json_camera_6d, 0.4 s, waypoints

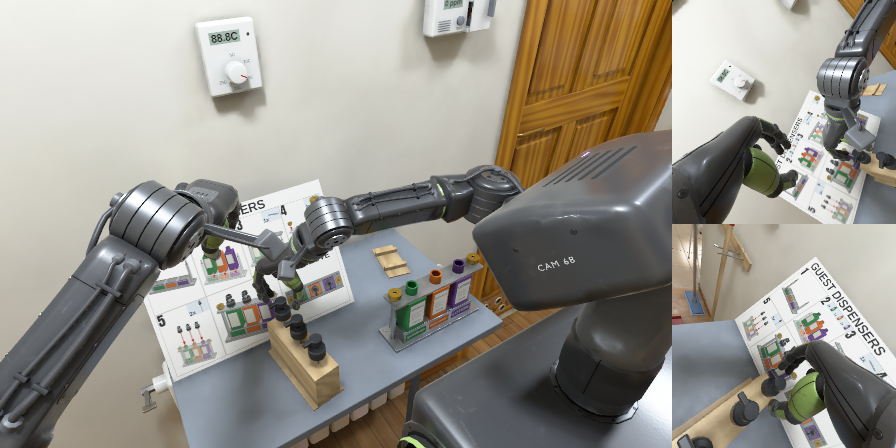R -104 142 788, 4 82 57, -90 -22 38, 46, tips 15 16 125, 23 77 126, 7 77 126, -10 40 66, -21 39 60. L -168 21 600, -18 53 83, -14 82 -55, 31, tips 15 -24 124, 24 -70 125, 6 -70 125, -10 -40 66, -21 -39 60. Base. Camera 1625, -4 -82 -58
{"right": {"position": [-0.104, 0.142, 0.788], "rotation": [-0.440, 0.527, -0.727, -0.897, -0.222, 0.382], "gripper": 0.046, "thumb": [0.015, 0.016, 0.125], "index": [0.023, 0.077, 0.126], "middle": [0.007, 0.077, 0.126], "ring": [-0.010, 0.040, 0.066], "little": [-0.021, 0.039, 0.060]}, "left": {"position": [-0.168, 0.021, 0.600], "rotation": [0.973, 0.220, 0.075, -0.143, 0.822, -0.552], "gripper": 0.031, "thumb": [0.015, -0.024, 0.124], "index": [0.024, -0.070, 0.125], "middle": [0.006, -0.070, 0.125], "ring": [-0.010, -0.040, 0.066], "little": [-0.021, -0.039, 0.060]}, "base": [0.000, 0.000, 0.000]}

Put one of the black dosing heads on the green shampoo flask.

{"right": {"position": [-0.103, 0.167, 0.805], "rotation": [-0.438, 0.529, -0.727, -0.898, -0.221, 0.380], "gripper": 0.035, "thumb": [0.015, 0.026, 0.123], "index": [0.023, 0.072, 0.124], "middle": [0.006, 0.072, 0.124], "ring": [-0.010, 0.040, 0.065], "little": [-0.021, 0.039, 0.059]}, "left": {"position": [-0.168, 0.021, 0.600], "rotation": [0.973, 0.220, 0.075, -0.143, 0.822, -0.552], "gripper": 0.032, "thumb": [0.015, -0.024, 0.124], "index": [0.023, -0.070, 0.125], "middle": [0.006, -0.069, 0.125], "ring": [-0.010, -0.040, 0.066], "little": [-0.021, -0.040, 0.059]}, "base": [0.000, 0.000, 0.000]}
